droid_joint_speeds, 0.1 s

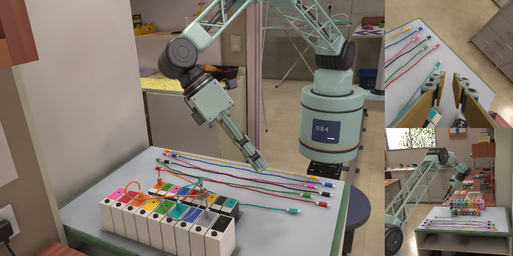R joints 16 55 63 34 81 25, 961 -70 183, -8 60 -80, 80 51 31, 20. Torso joints 49. Base. Camera 1692 170 597, -80 -47 -38, -48 87 -7

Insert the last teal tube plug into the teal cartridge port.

[0.06, 0.10, 0.18, 0.38, 0.08, 0.26, 0.88, 0.000, 0.000, 0.000, 0.00]
